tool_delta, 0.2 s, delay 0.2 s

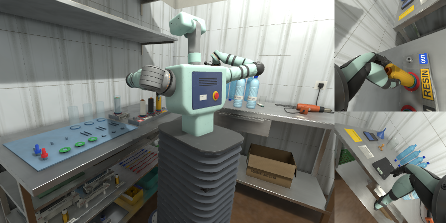R 385 79 1342, 0 100 1, 37 -1 93, 81, tips 13 -10 103, 18 89 104, 3 90 105. L -67 253 1344, 2 100 0, 15 0 -99, 33, tips 14 -16 104, 20 -62 106, 6 -61 105. Base. Camera 393, 1 26 97, 100 -3 0

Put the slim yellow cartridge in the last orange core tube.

R500500500 L500500501500500501506t500503500i500496500m500496500 B500500500
